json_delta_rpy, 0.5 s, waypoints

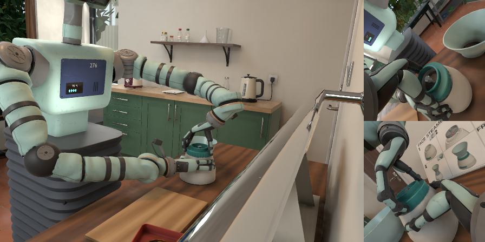R 476 167 71, -15 98 -12, 99 15 -1, 81, tips 15 -13 102, 19 94 101, 4 99 98. L 478 169 107, -1 0 -100, 98 18 -1, 80, tips 7 7 103, 16 -88 104, 1 -83 106. Base. Camera 920 -657 417, -52 83 -22, 84 54 6

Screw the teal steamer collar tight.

{"right": {"position": {"x": -0.7, "y": -0.4, "z": -0.3}, "rotation": {"roll": -0.2, "pitch": 0.1, "yaw": 1.1}, "thumb": {"thumb_x": -4.1, "thumb_y": 34.4, "thumb_z": 3.1}, "index": {"index_x": -2.0, "index_y": -24.0, "index_z": 4.8}, "middle": {"middle_x": -0.8, "middle_y": -9.9, "middle_z": 2.0}}, "left": {"position": {"x": 0.0, "y": 4.6, "z": -3.9}, "rotation": {"roll": 0.2, "pitch": 0.2, "yaw": -1.7}, "grip": 1.00, "thumb": {"thumb_x": -0.3, "thumb_y": 3.3, "thumb_z": -0.6}, "index": {"index_x": -0.4, "index_y": -2.8, "index_z": -0.8}, "middle": {"middle_x": -0.4, "middle_y": -3.4, "middle_z": -0.2}}, "base": {"forward": 0.0, "left": 0.1, "turn_left": 0.0}}
